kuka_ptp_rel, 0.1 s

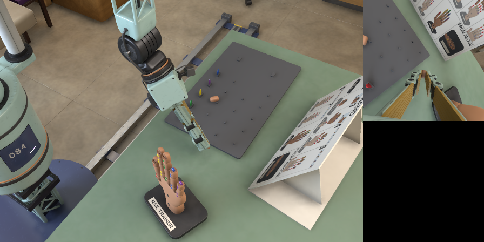R joints -36 41 139 38 -33 -49, 623 285 58, 54 -2 -84, 60 -69 41, 15. Torso joints 121. Base. Camera 972 -275 968, -37 51 -78, 84 55 -5

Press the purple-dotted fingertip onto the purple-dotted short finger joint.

PTP_REL {A1 -1.20, A2 0.48, A3 0.13, A4 2.00, A5 -1.57, A6 -4.26}
GRIP(7.5)
